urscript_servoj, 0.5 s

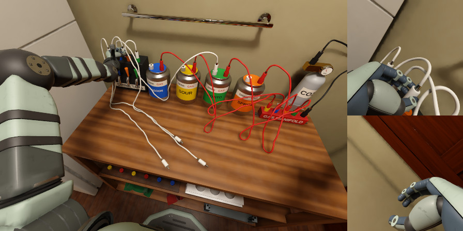R joints 144 21 -23 116 50 72 135, 496 -557 299, 98 -14 15, -16 -98 9, 26, tips 12 20 104, 20 59 105, 5 58 105, -8 34 55. L joints 128 29 7 77 2 35 67, 741 414 249, 95 -31 -11, -31 -95 4, 10, tips 12 -26 104, 21 -48 106, 6 -50 104, -8 -36 47. Torso joints 594. Base. Head 13 50. Camera 130 18 583, 62 15 -77, 23 -97 0
servoj([2.5183, 0.3752, -0.4070, 2.0282, 0.8792, 1.2546, 2.3590]) # right
rq_move(173) # right
set_thumb([0.012, 0.020, 0.104]) # right
set_index([0.020, 0.059, 0.105]) # right
set_middle([0.005, 0.058, 0.105]) # right
set_ring([-0.008, 0.034, 0.055]) # right
servoj([2.2267, 0.5129, 0.1154, 1.3382, 0.0320, 0.6186, 1.1623]) # left
rq_move(223) # left
set_thumb([0.012, -0.026, 0.104]) # left
set_index([0.021, -0.048, 0.106]) # left
set_middle([0.006, -0.050, 0.104]) # left
set_ring([-0.008, -0.036, 0.047]) # left
set_torso([0.594])
set_base([0.000, 0.000, 0.0000])
set_head([0.2297, 0.8724])

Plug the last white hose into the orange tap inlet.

servoj([2.5190, 0.3756, -0.4080, 2.0290, 0.8791, 1.2560, 2.3596]) # right
rq_move(174) # right
servoj([2.1582, 0.4832, 0.1576, 1.2390, 0.0591, 0.5838, 1.1825]) # left
rq_move(255) # left
set_thumb([0.016, -0.049, 0.095]) # left
set_index([0.018, -0.034, 0.100]) # left
set_middle([0.005, -0.039, 0.099]) # left
set_base([0.000, 0.000, -0.0005])
set_head([0.2271, 0.8724])
